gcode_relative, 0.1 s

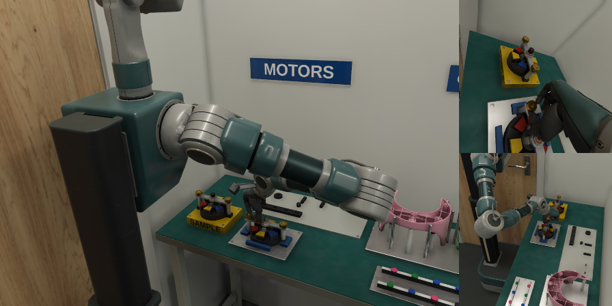R 379 -103 57, 0 0 -100, 68 73 0, 11, tips 17 28 107, 18 65 108, 7 44 74, -9 40 66, -21 39 59. Base. Camera -541 -541 737, 80 44 -41, 46 -89 -7

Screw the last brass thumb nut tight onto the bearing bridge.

G91 G1 X-2.6 Y2.4 Z-0.2 A0.0 B0.0 C0.0 S14.2
M100 (thumb) 0.0 -0.9 0.0
M100 (index) 0.0 1.2 -0.1
